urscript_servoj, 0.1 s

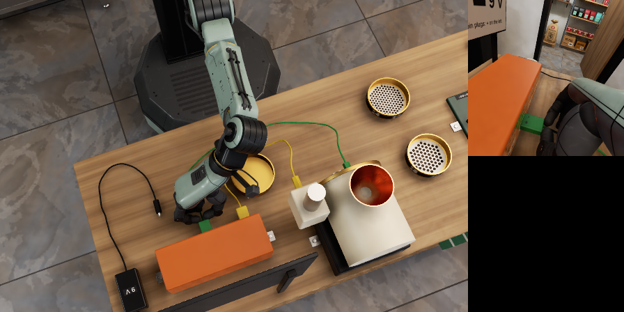R joints 4 28 75 -38 -85 95, 729 -173 21, 34 -3 -94, -8 -100 0, 0, tips 21 45 128, 24 69 130, 8 53 89, -13 48 80. Torso joints 665. Base. Camera 1011 -159 1187, -33 8 -94, 30 95 -2
servoj([0.0731, 0.4890, 1.3075, -0.6559, -1.4769, 1.6496])
rq_move(255)
set_thumb([0.021, 0.045, 0.128])
set_index([0.024, 0.069, 0.130])
set_middle([0.008, 0.053, 0.089])
set_ring([-0.013, 0.048, 0.080])
set_torso([0.665])
set_base([0.000, 0.000, 0.0000])

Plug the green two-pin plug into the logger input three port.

servoj([0.0793, 0.4699, 1.3765, -0.6461, -1.5005, 1.6027])
rq_move(218)
set_thumb([0.025, 0.029, 0.131])
set_index([0.022, 0.083, 0.130])
set_middle([0.007, 0.053, 0.089])
set_ring([-0.013, 0.049, 0.079])
set_base([0.000, 0.000, 0.0004])
